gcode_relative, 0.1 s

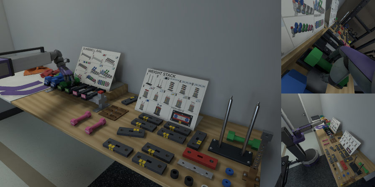R 796 65 112, -2 0 -100, -13 -99 0, 42, tips 15 19 122, 23 76 123, 7 76 123, -9 30 75, -18 31 66. Base. Camera -129 -1003 630, 81 41 -41, 46 -89 2

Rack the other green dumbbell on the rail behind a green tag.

G91 G1 X0.0 Y0.0 Z4.6 A0.0 B0.0 C0.0 S45.8
M100 (thumb) 0.0 -2.1 0.0
M100 (index) 0.0 2.7 0.0
M100 (middle) 0.5 1.8 0.0
M100 (little) -0.3 0.8 1.4
